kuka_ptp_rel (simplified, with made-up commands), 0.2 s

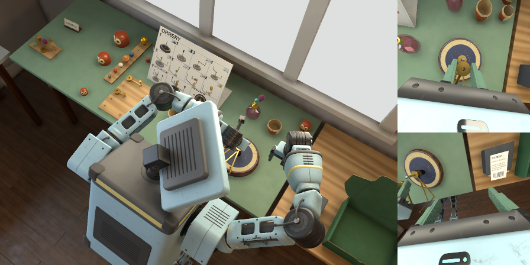R joints -2 133 31 106 127 -79 33, 447 -339 301, -1 0 -100, 0 -100 0, 110. L joints 125 -5 -97 88 -105 82 91, 492 -122 193, 45 -3 -89, -7 -100 0, 31. Torso joints 435. Base. Camera -224 -368 1635, 40 25 -88, 57 -82 2

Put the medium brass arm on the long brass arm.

L: PTP_REL {A1 -0.82, A2 -0.45, A3 -0.45, A4 -2.86, A5 -0.42, A6 -1.02, A7 -2.14}
L: GRIP(0.7)
